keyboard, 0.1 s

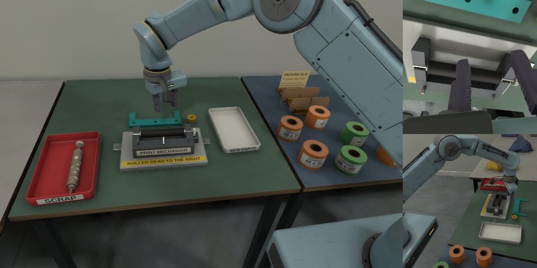R -89 417 606, 0 100 0, 82 0 57, 41. Camera 510, 4 64 77, 100 -7 0

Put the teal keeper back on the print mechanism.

> a3 w4 q9
